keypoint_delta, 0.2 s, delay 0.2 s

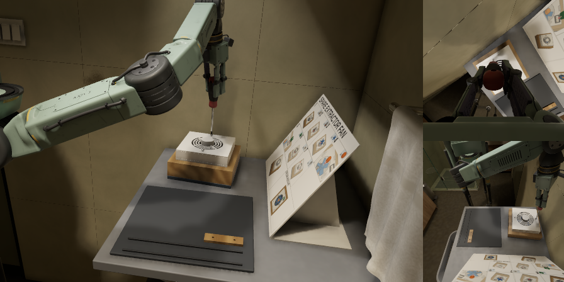R 24 256 1036, 11 97 21, 72 7 -69, 32. Base. Camera 522, 3 39 92, 100 -7 0

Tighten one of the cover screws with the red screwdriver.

R511502510487505471470504488 B500500500
